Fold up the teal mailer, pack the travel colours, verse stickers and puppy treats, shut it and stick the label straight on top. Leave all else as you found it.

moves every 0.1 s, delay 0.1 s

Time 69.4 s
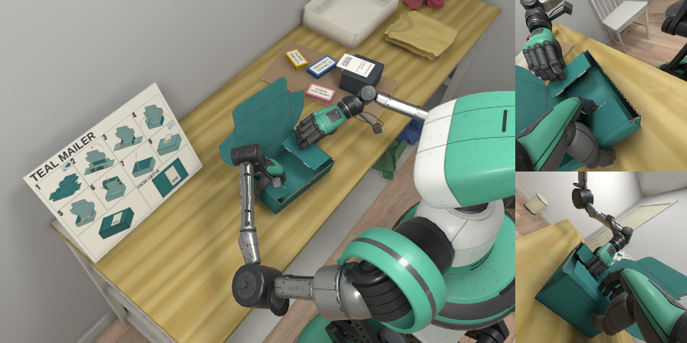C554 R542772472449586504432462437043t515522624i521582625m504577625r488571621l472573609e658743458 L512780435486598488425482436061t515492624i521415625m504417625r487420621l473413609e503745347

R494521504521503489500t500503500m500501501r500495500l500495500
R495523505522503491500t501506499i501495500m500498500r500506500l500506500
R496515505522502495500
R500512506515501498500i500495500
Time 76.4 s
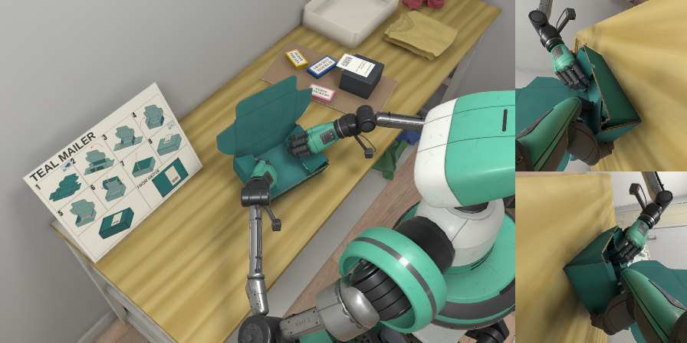C554 R538778474451571550426495433045t515524624i520584625m504584625r488577622l472579609e661744457 L502776440456576548426500433035t518479624i521428624m504428624r490415622l472412609e506751320

R497504502499504498500 L495506501503507496500t500501500i500499500m500499500r500499500l500499500
R496503503499505498500i500498500 L497502502502508494500t499501500i500499500l500498500
R497501503499505498500 L499498501500508493500m500499500r500498500
R498500503499506498500 L501497500498506493500i501502500l500501500
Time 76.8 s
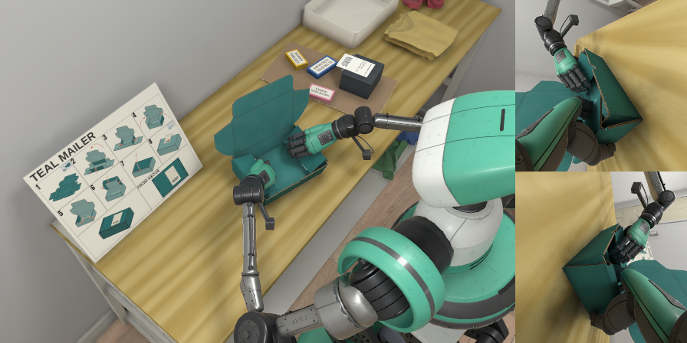C554 R537779475455573551422496438045t517524624i521584625m505584626r488577622l472579609e659745457 L501776441465579550421503439044t519484624i520423624m504427624r490413622l472411609e503749322

R498500503499506499500i500499500 L501498500495504491500t496495500i501500502m500499501r497499500l501505500
Rt499504499m499494499 L499497500494503486500t496488499i501503501m500501500l501510500
Ri499500500 L497495499495503481500t497481497i500508500m500503499r498501500l500513500
Rt499505499 L495493498497504478500t499472494i500514498m500505499r500503500l500510500
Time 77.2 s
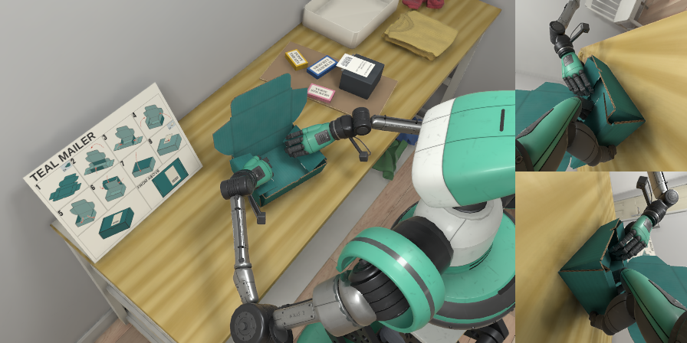C554 R536779475459574553419496442045t516523624i521583625m505583625r488577622l472579609e658746456 L502775441481587545419512442048t518486625i521421625m504427625r487412622l472417609e502748328

Ri499500500 L494492496498505476500t500471493i500514498l501506500
Rt499504500 L493491496498505476500t499471494i500512499r500503500l502499500
Ri500501500m499494500 L492491495498506478500t499472495m500502500r500503500l502499500
Ri500499500 L493493495499507480500t499474495i500510499m500501500
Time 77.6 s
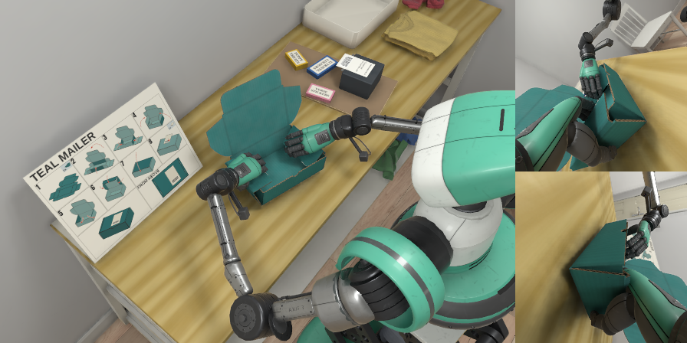C554 R536779475459574553419496442045t516524624i521585625m504583625r488577622l472579609e658746456 L499771440512590541424535445047t518487625i521422625m504429625r488416622l470420609e502748334

L492494494499507481500t500475496m500501500l503498500
Ri499498500 L492495493499508482500t500477496i500510499l504498500
Ri498498500 L491496493499508485500t501478496
Rt499502499i498497500m501496499 L494501494497506491500t501479497i499512500l505497500
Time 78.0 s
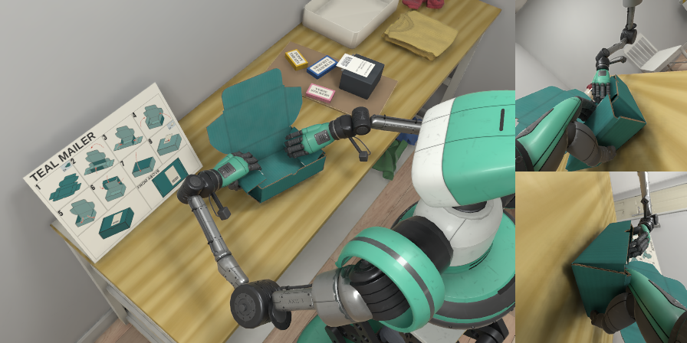C554 R536779475459575553419496442044t516525624i522586625m503583626r488577622l472579609e657747456 L497769439536584539431553451050t517487625i521418624m504426625r488417622l470421609e502746341

L498505496496504498500t502477496i499513500m500504499
Rt499501499i498496500 L500508496496503501500t502476495i499515499m500506498
L500508497496503501500l505496499
Ri497496500 L500506497l506496499
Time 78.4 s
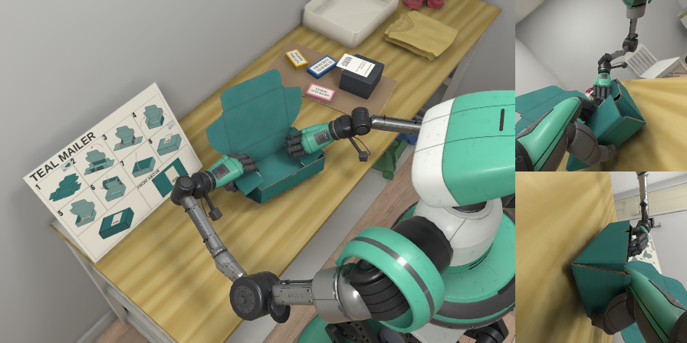C554 R536779475460575553418497442046t515524623i522586625m504583626r488577622l472579609e657747456 L496771438539585536431553451049t518485625i521417625m504425625r488416622l470421609e502746342

Rt499502500i497495500
Rm501497499
Lt501479496i499515499m499506499l506498500
R501500502501500501500i498494500 L500503497498502500500t501485498i499511500m499504499l503499500
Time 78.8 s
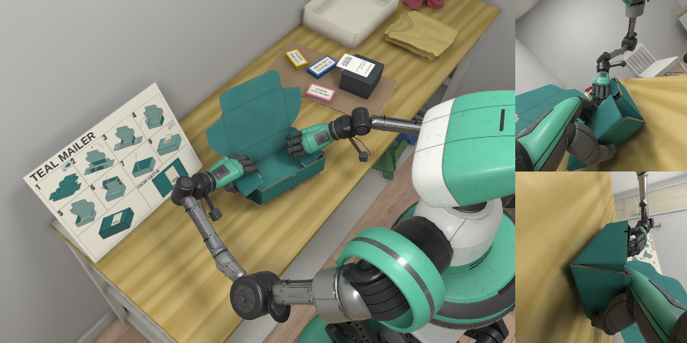C554 R536779475460575553418497442046t515523624i521586625m504583625r488577622l472579609e657747456 L496771438539585536431553451049t518485625i521417625m504425625r488416622l470420609e502746342

R502503501504500503500 L502505496501502503500t500495499i500504500m500502499r500501500l502499500
R503506499507500506500m501497500 L504508494506501505500t500501500i500499500m501500500r500499500l500499500
R503507497509500508500t500503499i498494499 L505509494509501506500t500501500i500499500m501499500r500498500l500498500
R503506497509499507500m501498500 L505508495508501506500t500501500i500499500m500498500r500498500l499498500
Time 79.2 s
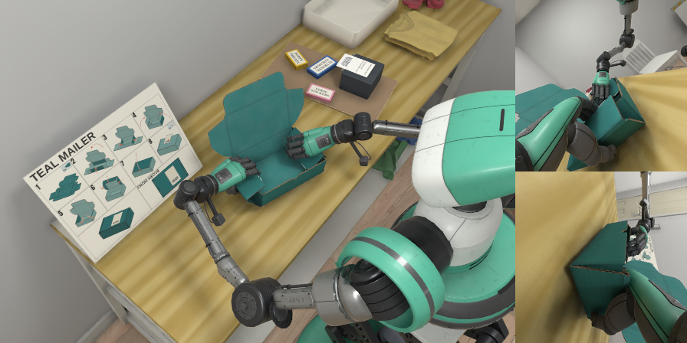C554 R537781474456567559418497442046t514523624i520584625m504582625r488577622l472579609e660749453 L497773437533583544427552456053t518487625i521414625m505423625r487414622l470420609e503749337

R502503498506499505500 L504504497503499503500t500501500i500499500m500498500r500497500l500497500
R501501499502500502500t502505500m500499500 L504501497497498500500t501502500i500498500m500497500r500497500l501497500
L504499498494498498500i500498500r500499500l502497500
Rt502506499m501500500 L503496499494498498500r500502500
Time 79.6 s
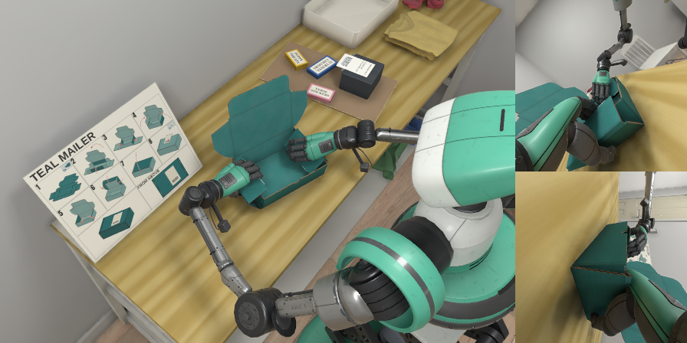C554 R537781474453563562419497442046t514522624i520584624m504582625r488577622l472579609e662749452 L498774436530584544428551453058t518489625i521412625m505420625r487411622l469416609e504750334

Rt502507499m501500500 L500486498496498498500r500503500l501498500
Ri499496500 L495476495497498499500i500501500r500504500l501499500
Rt502507499 L491471493498497499500t496501500i500504501m499498500r500499499l502500500
Rm500500501 L488472491498497498500t497498500i500503501m499501500r500499499l502503500
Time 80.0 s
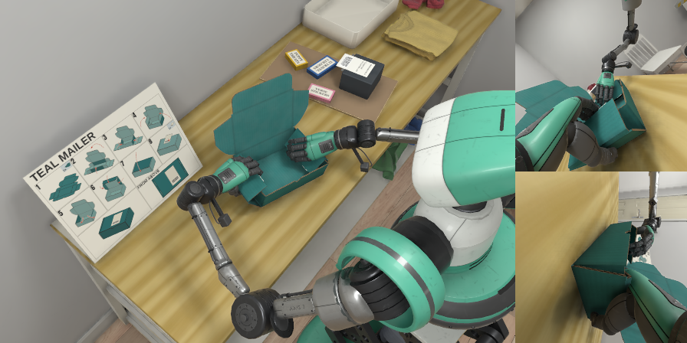C554 R537781474453563562419497442044t515524624i520584625m505582625r488577622l472579609e662749452 L497766434530586541430550448060t518492625i521413625m504420625r487413622l471414609e502748332

Ri499497500 L485474488498496497500t498492499i500505500m500503499r500501500l502506500e490489491
Rm500501500 L482477487498496497500t500483498i500507499m500505499r500502500
L479483485498496497500t501475497i500511500m500506499r500504500
Ri500497501 L477490484498496496500t499504500i500499500m500495500r500505500l500496500
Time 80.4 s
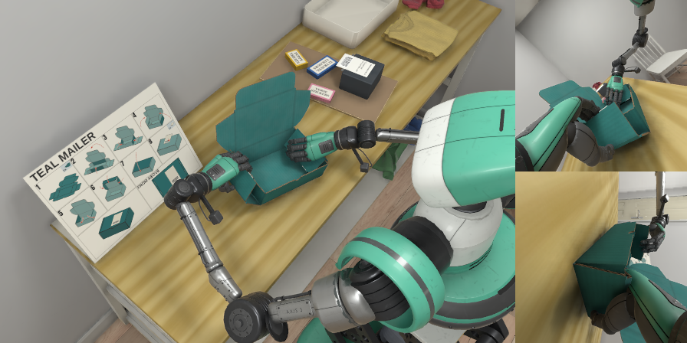C554 R537781474453563562419496441044t515525624i520584625m504584625r488577622l472579609e662749452 L489756428532586540436551443039t516476623i521422625m504424625r488413622l472420609e498743328

L477498483499497496500i500496500m500493501r500505500l500494500
Rt502503499m500499500 L477504483499498496500m500493501r500505500l500493500
Ri500497500 L485505490r500507500l501493499
L495502497m500501500
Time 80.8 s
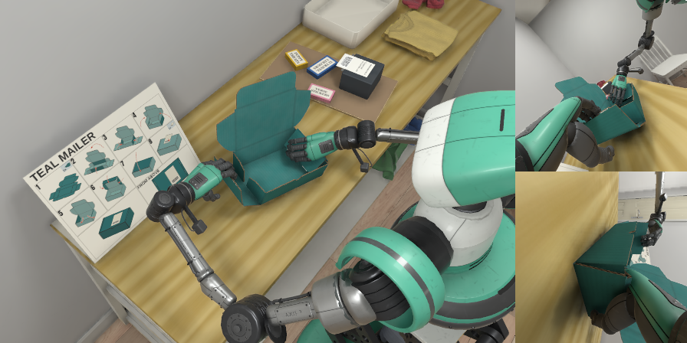C554 R537781474453563562419496442044t516525623i520584626m504584625r488577622l472579609e662749452 L480757422535585540440553440056t515488624i521418625m504416626r487412622l472419610e497742327

Ri501498499 Lr500509499l501492499
Rt500502499 Lr500510499l501491498
Rt500502500 Lr500511499
Lr500512499
Rt500501500 L500499499r500513499l501489498
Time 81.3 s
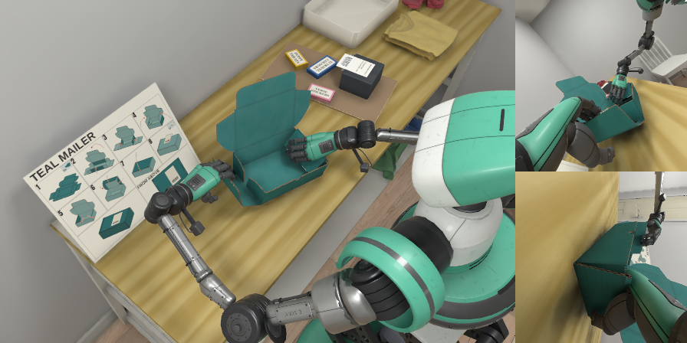C554 R537781474453563562419496442044t516525623i521584625m504584625r488577622l472579609e662749452 L480757422535585540440553440056t515488624i521418625m504417626r487413622l472419610e497742327

Ri499499500m500499501 Lm500502499r500514498
Ll501488497
Rt499501500 Lr500515498l500487496
Ri500499500m500498500 Lr500516498l500486496
Lr500517498
L503499502t500499500i500501500m500501500r500504500l501498499
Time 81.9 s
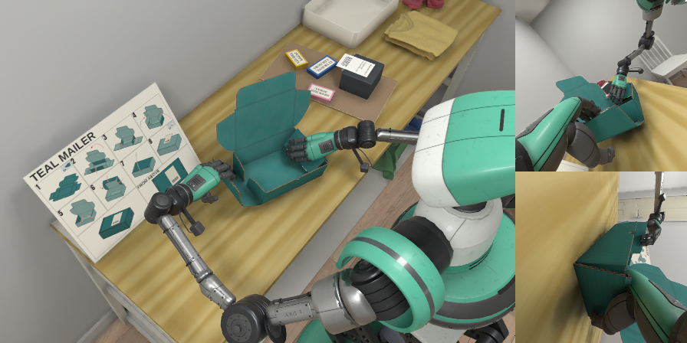C554 R537781474452563562419496441044t515525624i521584625m504584626r488577622l472579609e662749452 L480757422535585540440553440056t515488624i521418625m504417625r487413622l472419610e497742326

Rt499500500m501498500 L509499506499500501500t501491500i500505500m500502500r500502500l501501499
Ri499500500 L514500509498500502500t501480498i500510500m500505500r500503500
L516501510498500502500t502471494i500515498m500508499r501504500l501499500
L513493509t500506500i500499500m500502500r500508500
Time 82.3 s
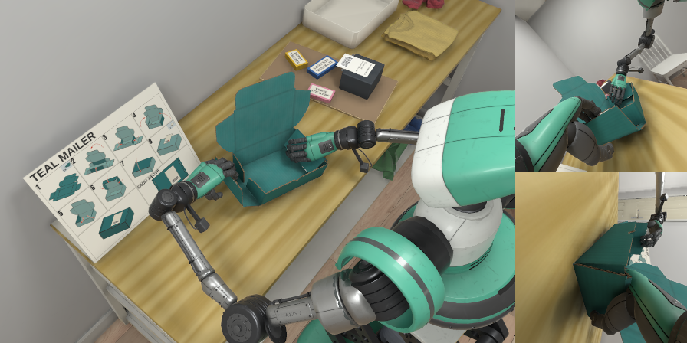C554 R537781474453563562419496442045t515524624i520584625m504584626r488577622l472579609e662749452 L484757425533586539440551439037t515474623i521425625m504421625r487414622l472421609e498743327

Rm500498499 L507480505r500508500l501497500
Ri500499500 L495479497i500492501r500508499
L481491487i500497500l500495500
Rt501500500 L475508483499499499500r500508499e496493495
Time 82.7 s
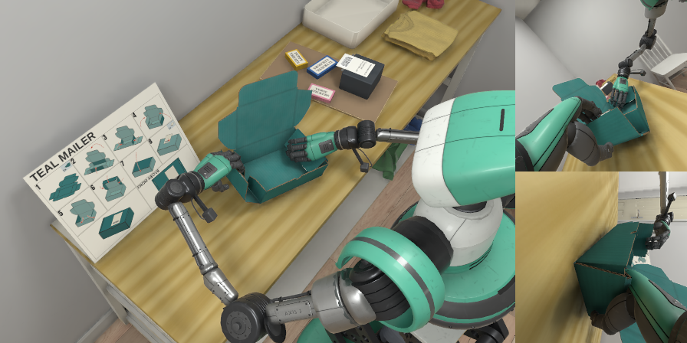C554 R537781474452562562419496441045t515524624i520585625m504584625r488577622l472579609e662749452 L485751425532587538439550438048t515484624i521421625m504422625r487417622l472423609e497741327

Ri501500500m501498500 L480522486498499498500i500501500r500509499l501493499e499498496
L488523491l501492499
Lr500511498l501491499
L499502500m500502500l501490499
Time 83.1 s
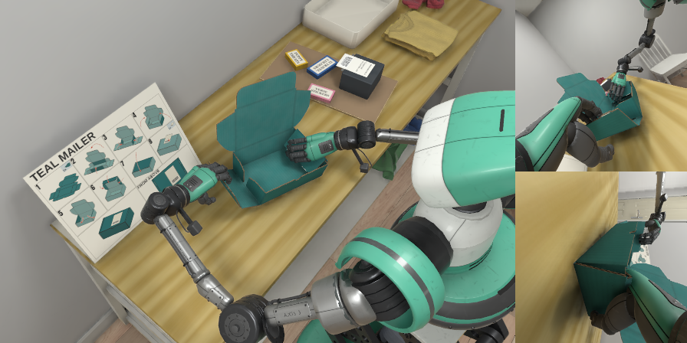C554 R537781474453563562419496442045t515524624i521585625m504584625r488577622l472579609e662750452 L478758420534586537441550437049t515485624i521421625m504420625r487417622l472424610e497741326

Lr500512498l501489498
Lr501513498
Lr501514497l501488498
R500502501501500499500i499500500 L500498500t500499500r500503499l501498500
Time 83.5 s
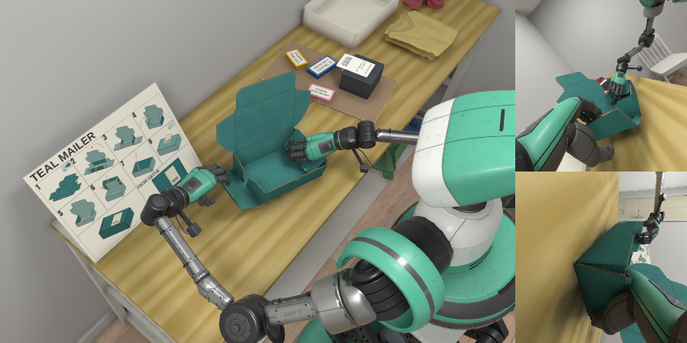C554 R537781474453562562419497442045t516524624i521585625m504584625r488577622l472579609e662750452 L478759420534587537441550437049t515485624i521422625m504421626r488417622l472423609e497741326

R500502501502500496500t500499500 L500495500t500492500i500504500m500503500r500502499l500501500
R499502500503500494500m500498501 L500494500500500500500t501482498i500509499m500505499
R498502499504500494500 L500493500t502475495i500513498m500507498r500503500l501500500
R498502499504500494500 L500494500t499505501i500499500m500501500r500506500l501498500
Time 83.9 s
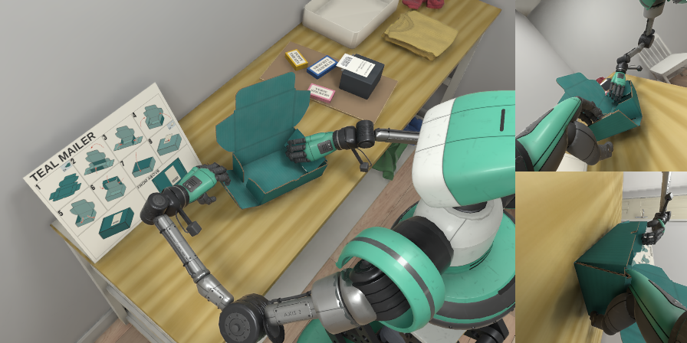C554 R537781474457563564419503442047t515522624i520585625m504583626r488577622l472579609e660750452 L478757420534587537441550436031t516473623i521428625m504424625r488419621l472424609e496740326

R498501499504500494500t500502500 L500494500m500499501
R498501499503500495500 L494499496499498500500
Rt500502500i500499500 L484507490499497501500
Rt500502500i500498500 L481518488499496501500
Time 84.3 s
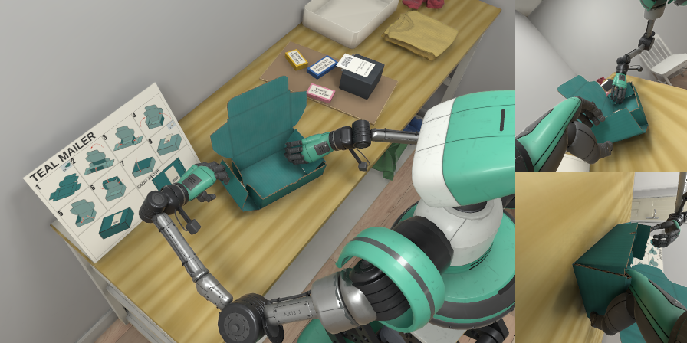C554 R536781473461563567420512442046t515523624i520585625m504583626r488577622l472579609e657750453 L476755419533587537442549435041t514481625i521425625m504425626r488424621l473422609e496739325

Ri500497500m501499499 L487528491498497501500
Rt500502500 L494526495498498501500
L499513499
R500500500t500503499 L500503500
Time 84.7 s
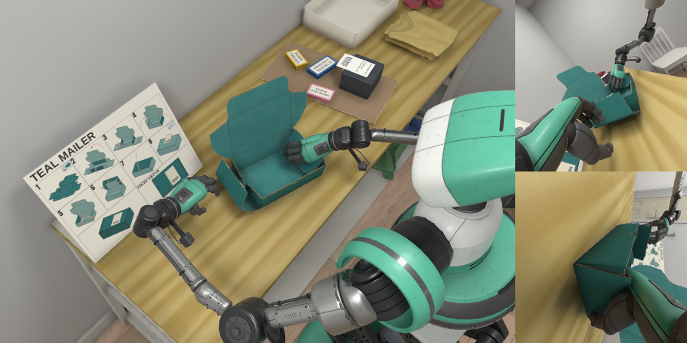C554 R536781473461563567420512442045t515523624i520583625m504583625r488577622l472579609e657750453 L471765416530588536444547432042t514482625i521425625m504425626r488424621l473422609e497741324

hold
Ri501498500
hold
L505499505500502500500
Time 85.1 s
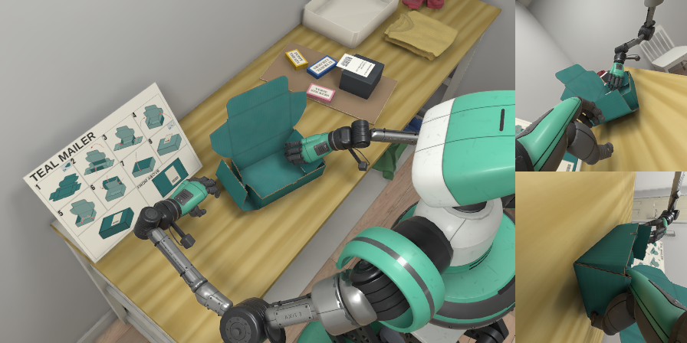C554 R536781473461563567419512442044t516523624i521582625m504583625r488577622l472579609e657750453 L471766416530588536444547432042t514482625i521425625m504425626r488424621l473422609e497741324

L513499513501505500500
L519500519501507500500
Ri499499500 L521500521501508499500
L521499520501508499500
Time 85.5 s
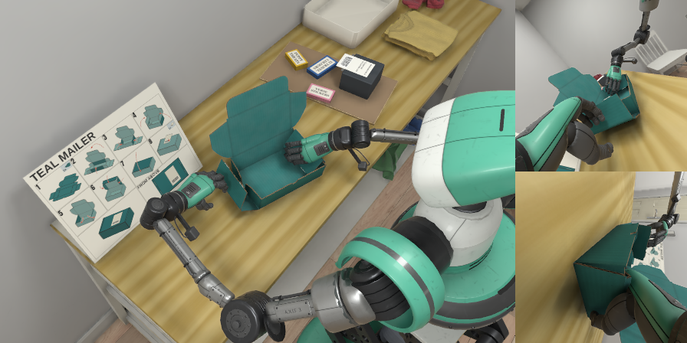C554 R536781473461563567419512442044t516524623i521582625m504583625r488577622l472579609e657750453 L478765423534588534438548438042t514482625i521425625m504425626r488424621l473422609e497742331

Rt499502500m500500501 L522498519501508499500
L522497518501508499500e501499517
L522498518501508498500e502499517
L521504517501507498500e504501517
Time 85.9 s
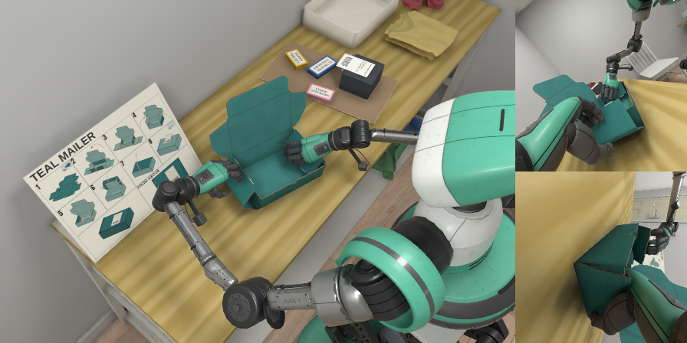C554 R536781473461563567420512442044t515524624i521582625m504584626r488577622l472579609e657750453 L488765430539587531432550447042t514482625i521425625m504425626r488424621l473422609e498742339

Rm501499500 L520511515501506499500
L515515510501504500500
L507513505500502500500t501500500
L502512501
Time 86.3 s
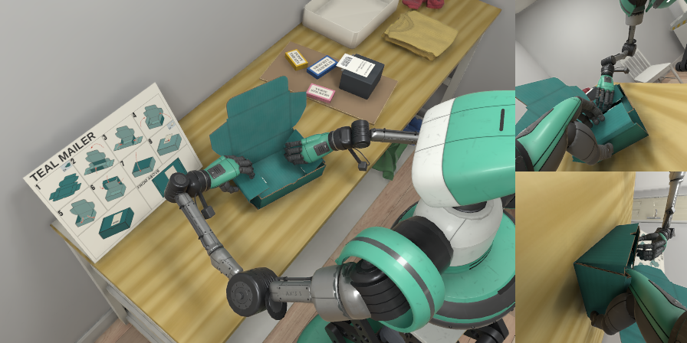C554 R536781473461563567420512442044t515524624i521582625m504584626r488577622l472579609e657750453 L494769435542586529429552452044t515482625i521425625m504422626r488424621l473422609e500743344

L500513500499500501500
Rm500499499 L499514499498499502500m500506499
Li500504500m500509499
Li500506500m500511499
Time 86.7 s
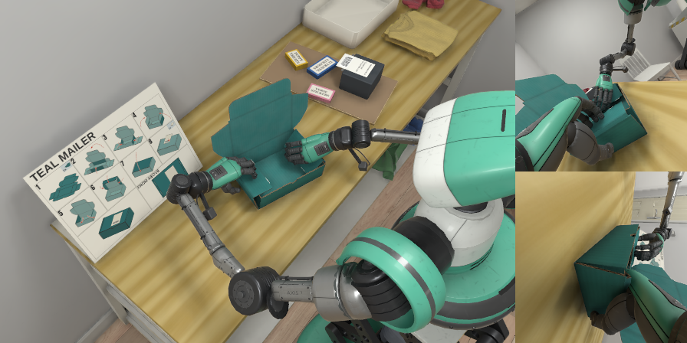C554 R537781473461563567419512442044t515524624i521582625m504583625r488577622l472579609e657750453 L495771435542586530429552452049t515482625i521420626m504417626r488423621l473422609e501744344

Rt500502500 Li500507500m500513498r500501501
Li500508500m500514498
R499500499495502499500 Li500509500m500516498
R499498498485504498500 Li500509499m500517497r500501500
R498497498478505497500t500501500m501500500 Li500509499m500517497
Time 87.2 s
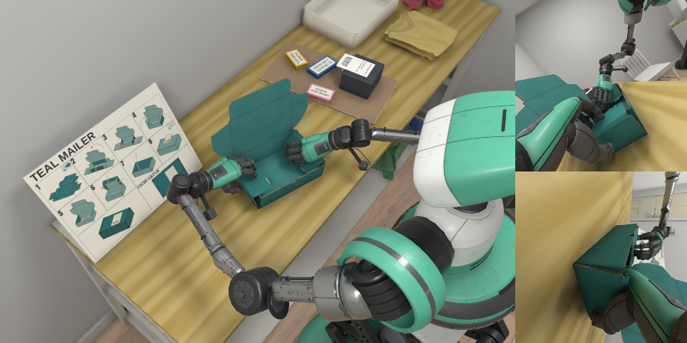C554 R537781473463570561418507443044t515524624i521581625m504583625r488577622l472579609e656750453 L495770436542585530429552453047t515482625i521422626m504419626r488424622l473422609e501744344

R498496499476504494500 Li500509499m500518496
R498495500476502492500 Li500509499m500518496
R498493501476501492500m500499501 Lm500518496
R499492502479500496500t501503499i500499500 Lm500519495
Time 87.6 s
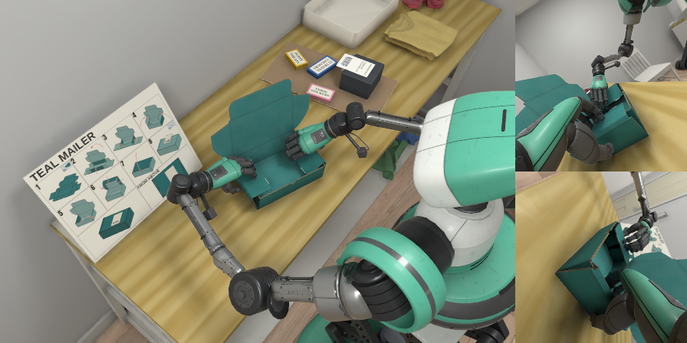C554 R537780471473590533416495446047t514522624i521583625m504585625r488577622l472579609e650747457 L495770436542585531429552453045t515482625i521424625m504421626r488424622l473422609e501744344

R500491502486499503500t502504499 L498512499i500508499m500519495
R502490503492499508500 L498513499i500508499m500519495
R503490503494500510500t502505499i500495500 L498514499m500519495
R502491503493500511500i500496500m500499499 L498514498m500520494
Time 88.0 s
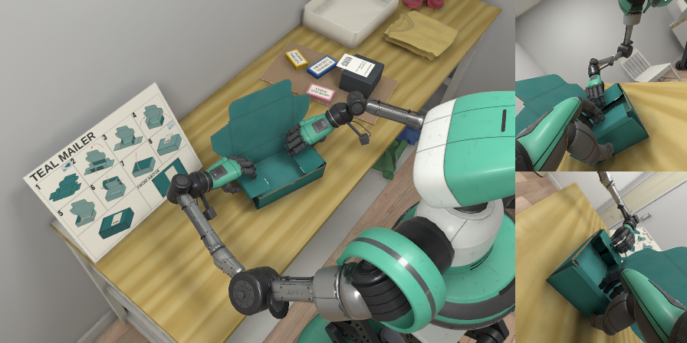C554 R538776471465592518418479447046t516522624i521583625m504583626r488577622l472579609e653747457 L495770436543585531429552453044t515482625i521425625m504422626r488424622l473422609e501744344

R500492503493500511500t500505499m500498499 L497515498
R499495503495500508500 Lm500520494
R499498502 Lm500521494
R498500501t500505500
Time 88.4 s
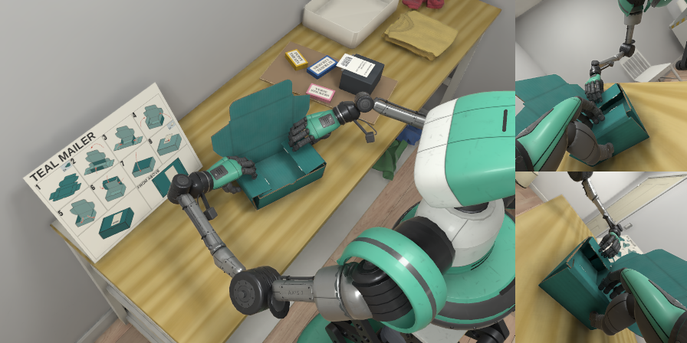C554 R538774472454588512421466449043t516523624i521581625m504581625r488577622l472579609e656749454 L495770436543585531429553453044t515482625i521425625m504422626r488424622l473422609e501744344

Lm500522494
Rt499505500
Lm500522494
Rt499504499i499499500 Li500507500m501523493
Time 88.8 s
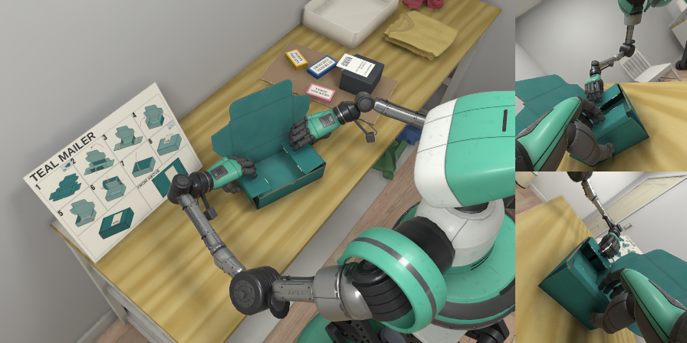C554 R538773472454588512421466449042t516524624i521581625m504581625r488577622l472579609e656749455 L495770436543585531429553453043t515482625i521425625m504422626r488424622l473422609e501744344

hold
Li500506500
Rt499503499i500499500 Lm500523492
Li500506499m500524492
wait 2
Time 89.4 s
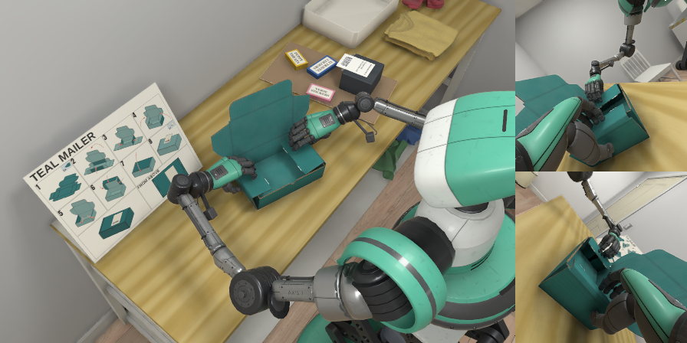C554 R538773472454588512421466449042t515524624i520581625m504581625r488577622l472579609e656749455 L495770436543585531429553453042t515482625i521426625m504424625r488424622l473422609e501744344

Ri501500499
Rt499502499 Lm501524493
Ri501500500 Li500504500
hold
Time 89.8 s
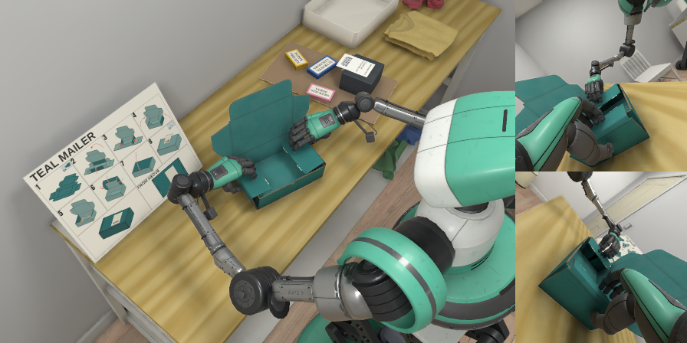C554 R538773472454588512421466449043t515524623i521582625m504581625r488577622l472579609e656749455 L495770436543585531429553453042t515482625i521426625m504424625r488424622l473422609e501744344

Rt500502500
Ri500499500
L494516497i500503499
L492516496
L491516496
L491516496m500525492
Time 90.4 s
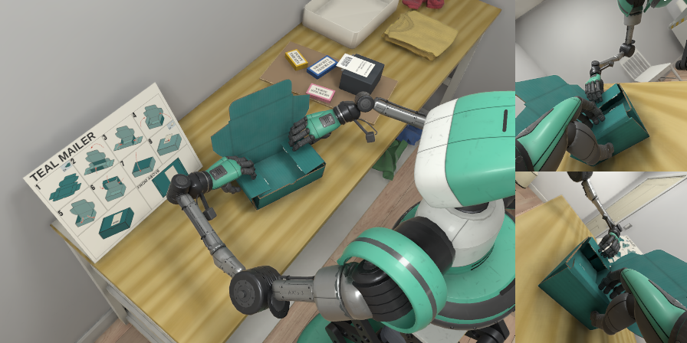C554 R538773472454588512421466449042t515525624i521582625m504581625r488577622l472579609e656749455 L494770435542585531429552453040t515482625i521427625m504426624r488424622l473422609e501744344

Rt500499500 L492513496i500501500
L492513496i500499500m501519494
L491513496496499501500m501520495
Ri500497500 L491513496i500499501m501520495
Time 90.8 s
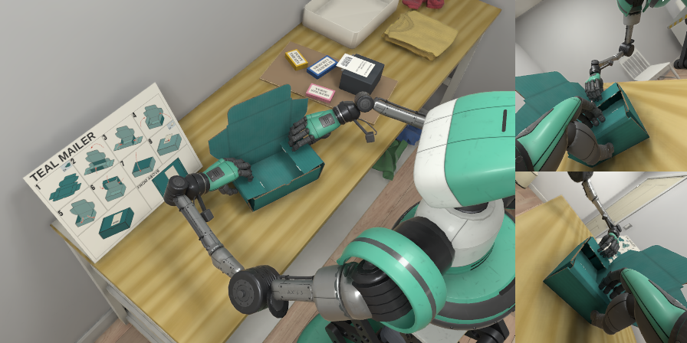C554 R538773472454588512421466449043t515524624i521583625m504581625r488577622l472579609e656749455 L493771435542585531429552453041t515482625i521427625m504426624r488424622l473422609e500743345

Ri500497501
Lm500522493
Ri500497500 Li500501500
Ri500496500
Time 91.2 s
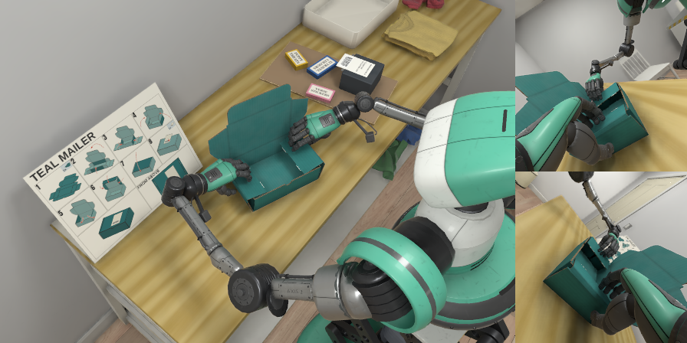C554 R538773472454588512421466449043t515524624i521583625m504581625r488577622l472579609e656749455 L492771434543585531429553454043t515482625i521425626m504424626r488424622l473422609e500743345

R496503498501501499500t500501501i500499500m500495500r500495500l500495500 Lm500523492
R491505493504504499500i501500500 Li500501499
R489507491508504497500t500502500i500501500m500495500r500495500l500495500
R491509495511503494500t501503499i500497500m500499500r500501500l501501500 L495512498
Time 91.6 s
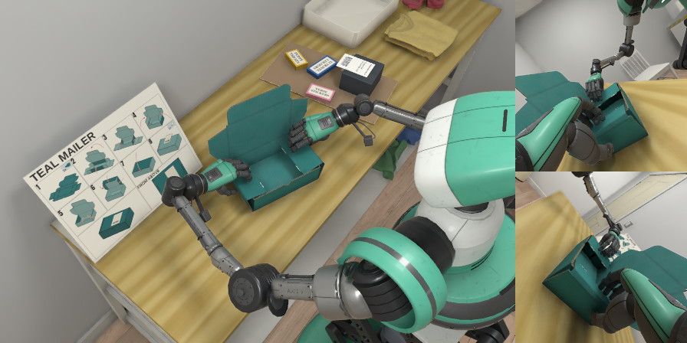C554 R536774470456588519418470451041t515525624i521583625m504578625r488572622l472574609e655749454 L491771434542585531429552453041t515482625i521426625m504426624r488424622l473422609e500743345

R493511500513502492500t501506499i500495500m500499500
R495510503513502492500t501505499m500499500 Li500499501
R496510504514502492500t500504499i500496500m500498500
R496510504515501494500i500496500r500499500l500499500 Lm500520494
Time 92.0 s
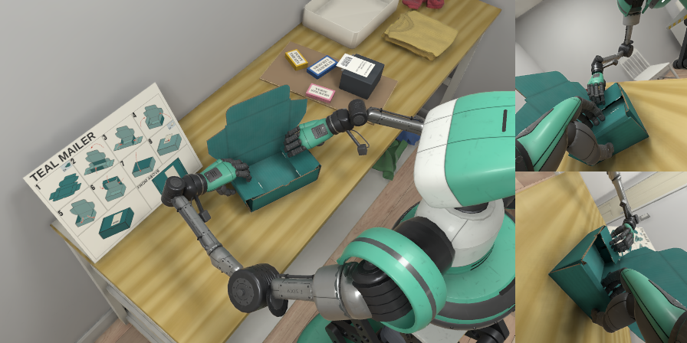C554 R535778471467587538415489449034t516530623i521580625m504576625r488574622l473576609e652749455 L491771434542585531429552453042t515482625i521424626m504426624r488424622l473422609e500743345

R497509504513501497500t500503500m500498500
R499506504508500500500i500497500 Lm501519495
R501505503504500501500t500502500i500497500m500498500r500499500l500499500 Lm501519495
R501504504503500502500t500503499i500496499m500498499r500498500l500498500
